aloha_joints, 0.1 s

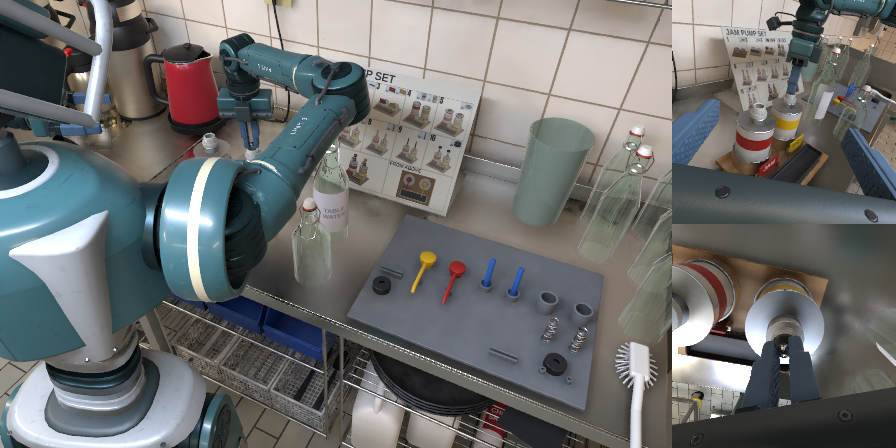R joints 99 27 -102 79 -80 84 47, 539 -138 190, 0 0 -100, 5 -100 0, 10. L joints 67 66 -76 98 -12 45 -94, 498 167 273, 24 -97 -10, -97 -24 -1, 110. Torso joints 508. Base. Camera -400 -401 819, 73 6 -68, 7 -100 0
[1.163, 1.154, -1.331, 1.703, -0.207, 0.787, -1.642, 1.00, 1.736, 0.478, -1.785, 1.375, -1.401, 1.464, 0.819, 0.09, 0.508, 0.000, 0.000, 0.000]

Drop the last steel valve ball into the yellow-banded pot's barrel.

[1.163, 1.154, -1.330, 1.703, -0.207, 0.787, -1.642, 1.00, 1.736, 0.479, -1.785, 1.374, -1.401, 1.464, 0.818, 0.22, 0.508, 0.000, 0.000, 0.000]
